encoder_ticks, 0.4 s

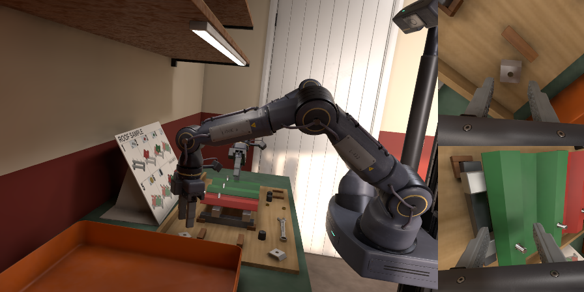R joints 14 39 16 89 10 54 -7, 522 -117 99, 0 61 -79, 0 79 61, 56. L joints 5 51 5 60 -25 70 44, 617 264 72, 0 0 -100, -61 79 0, 44. Torso joints 510. Base. Camera 428 1059 439, 14 -97 -19, -98 -16 9
2205,2492,2226,3056,2160,2663,1963,56,2110,2629,2102,2727,1761,2846,2550,44,510,0,0,2048

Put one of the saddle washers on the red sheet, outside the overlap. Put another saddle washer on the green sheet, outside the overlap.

2078,2497,2154,2928,2031,2774,2079,53,2110,2630,2102,2726,1761,2847,2550,44,510,0,0,2048
